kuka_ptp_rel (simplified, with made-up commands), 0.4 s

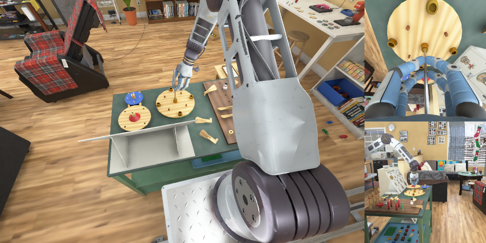R joints 3 56 84 29 52 141, 849 60 134, -10 39 -91, -97 -26 0, 0, tips 18 -7 146, 18 6 146, -18 11 147, -18 -9 147. Torso joints 504. Base. Camera 230 174 703, 55 -13 -82, -22 -98 0

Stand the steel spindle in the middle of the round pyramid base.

GRIP(18.3)
SET_thumb({thumb_x 0.0, thumb_y -11.4, thumb_z 2.3})
SET_index({index_x 0.0, index_y 13.9, index_z 1.7})
SET_middle({middle_x 0.0, middle_y 14.3, middle_z 2.0})
SET_ring({ring_x 0.0, ring_y -15.4, ring_z 2.5})
